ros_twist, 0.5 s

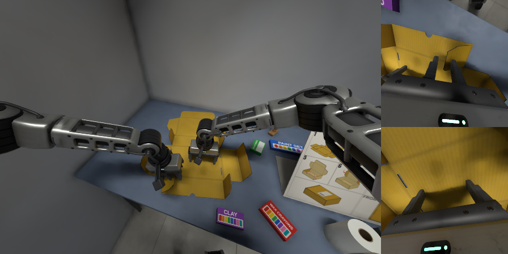R 429 -84 15, 1 0 -100, 19 98 0, 99. L 338 39 63, -4 -25 -97, 18 95 -25, 30. Base. Head -4 45. Camera 120 -6 542, 71 -5 -70, -7 -100 0

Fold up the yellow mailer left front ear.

right_twist: {linear: {x: 0.000, y: 0.000, z: 0.000}, angular: {x: 0.00, y: 0.00, z: 0.00}}
right_gripper: {position: 0.100}
left_twist: {linear: {x: -0.001, y: -0.008, z: -0.059}, angular: {x: -0.13, y: 0.03, z: 0.00}}
left_gripper: {position: 0.030}
cmd_vel: {linear: {x: 0.000, y: 0.000}, angular: {z: 0.000}}
head: {pan: 0.00, tilt: 0.00}
